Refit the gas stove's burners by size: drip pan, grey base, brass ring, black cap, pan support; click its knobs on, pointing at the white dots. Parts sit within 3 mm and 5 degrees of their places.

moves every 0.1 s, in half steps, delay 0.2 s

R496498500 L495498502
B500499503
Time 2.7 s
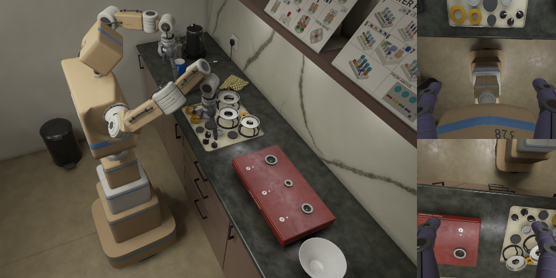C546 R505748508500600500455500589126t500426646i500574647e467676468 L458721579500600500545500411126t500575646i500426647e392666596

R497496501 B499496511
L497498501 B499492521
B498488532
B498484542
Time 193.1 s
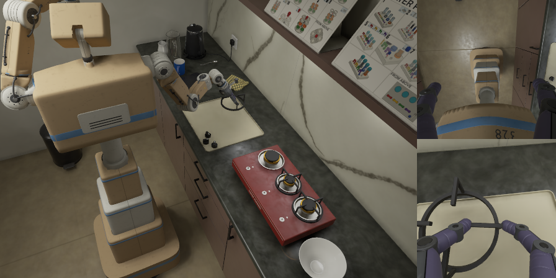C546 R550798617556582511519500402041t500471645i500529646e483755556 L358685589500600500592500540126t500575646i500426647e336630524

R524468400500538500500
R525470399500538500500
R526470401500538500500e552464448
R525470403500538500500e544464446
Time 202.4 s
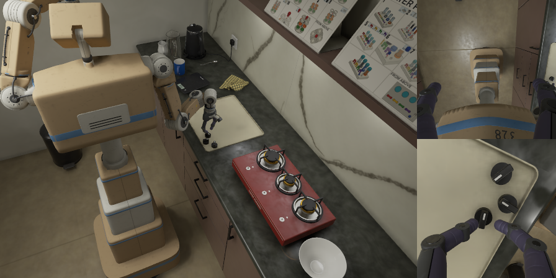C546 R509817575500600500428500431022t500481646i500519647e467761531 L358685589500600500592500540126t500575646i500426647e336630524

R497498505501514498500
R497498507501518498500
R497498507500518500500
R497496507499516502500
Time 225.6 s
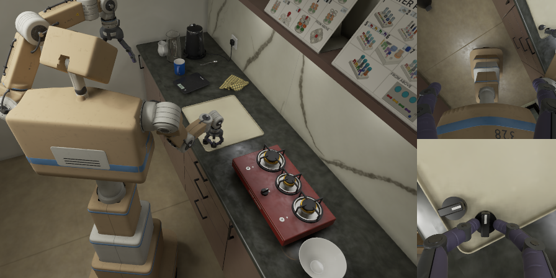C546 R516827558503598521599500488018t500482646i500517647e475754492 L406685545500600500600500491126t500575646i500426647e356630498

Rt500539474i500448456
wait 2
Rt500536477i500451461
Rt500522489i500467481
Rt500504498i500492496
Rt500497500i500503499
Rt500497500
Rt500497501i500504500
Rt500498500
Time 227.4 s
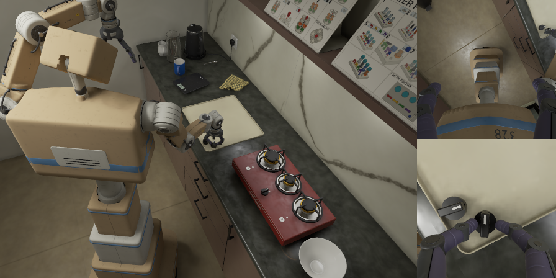C546 R516827558503598521599500488024t500480646i500520646e474754492 L406685545500600500600500491126t500575646i500426647e356630498

R498454499t500501500i500499500
R499460497t500505499i500492498
R499474497497500501500t500498501i500502501
R498486499
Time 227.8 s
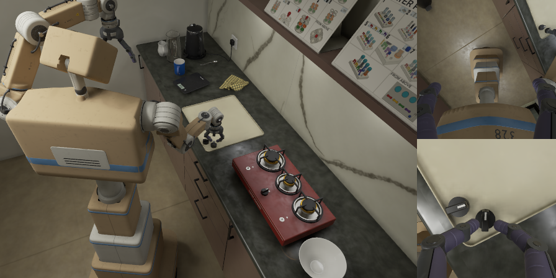C546 R516819558503598521599500488019t500482645i500517646e474755491 L406685545500600500600500491126t500575646i500426647e356630498

R498492499500500500500
hold
hold
R496506498
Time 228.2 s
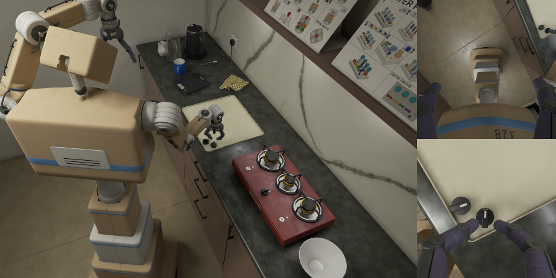C546 R516817558502598521599500488021t500481646i500519646e475755491 L406685545500600500600500491126t500575646i500426647e356630498

R495518497
R495532497
R495540497
R496530498
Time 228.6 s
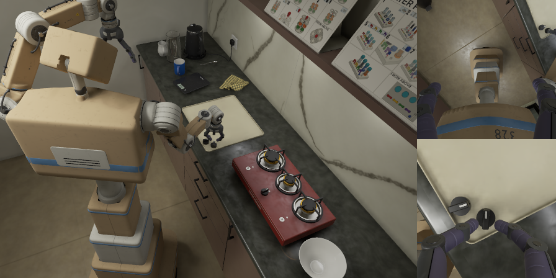C546 R516821558502598520599500488022t500481646i500519646e474755492 L406685545500600500600500491126t500575646i500426647e356630498

R497520496
hold
hold
hold
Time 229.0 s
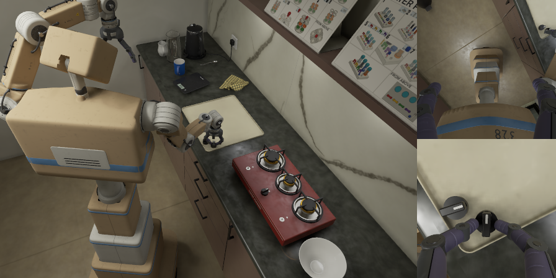C546 R516827558502598521599500488022t500481646i500519646e474754493 L406685545500600500600500491126t500575646i500426647e356630498

Rt500505500i500496500
hold
Rt500505500i500495500
Rt500507497i500489496
Rt500522489i500467483
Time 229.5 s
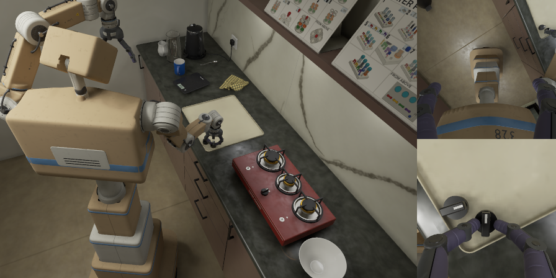C546 R516827558502598521599500488018t500483647i500518647e474754492 L406685545500600500600500491126t500575646i500426647e356630498

Rt500535477i500452464
Rt500539473i500448457
hold
Rt500538474
hold
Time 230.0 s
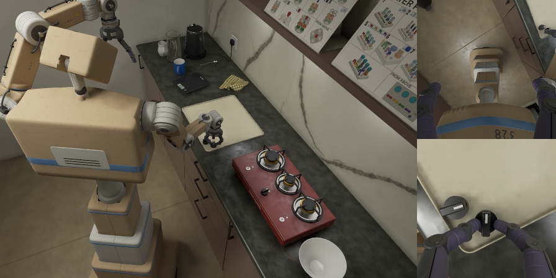C546 R516827558502598521599500488018t500484646i500518647e474754492 L406685545500600500600500491126t500575646i500426647e356630498

hold
Rt500535477i500450462
Rt500521489i500466482
Rt500503498i500491496
Rt500496500i500502499
hold
Rt500496501i500504500
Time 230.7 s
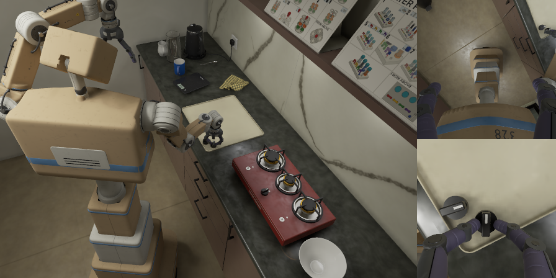C546 R516827558502598521599500488019t500482646i500517646e474754492 L406685545500600500600500491126t500575646i500426647e356630498

Rt500498501i500502501
hold
Rt500501500
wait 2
R498486499
R498476499t500501500i500499500
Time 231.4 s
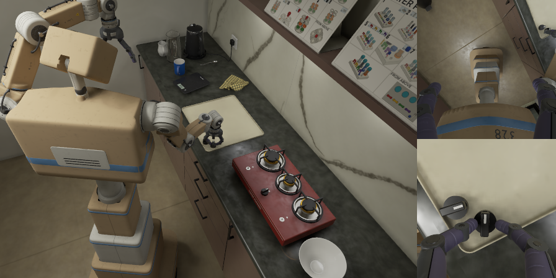C546 R516827558502598521599500488024t500479646i500520647e474754492 L406685545500600500600500491126t500575646i500426647e356630498

R499462497
R497454496
R497460496
R498474499
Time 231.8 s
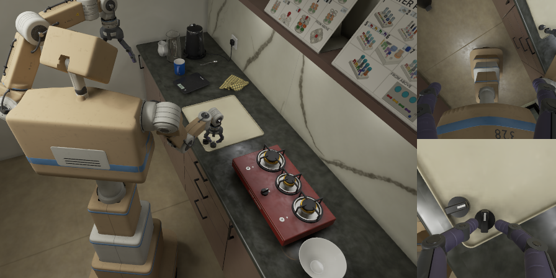C546 R516820558502598521599500488023t500480646i500519647e474755491 L406685545500600500600500491126t500575646i500426647e356630498

R498486499
R498492499
hold
hold
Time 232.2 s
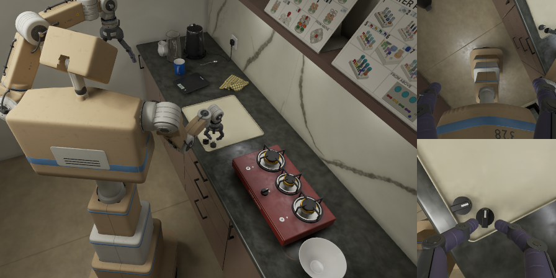C546 R516817558502598521599500488022t500480646i500519647e475755491 L406685545500600500600500491126t500575646i500426647e356630498

R496506498
R495518497
R495530497500498500500
R496538498
R496532498
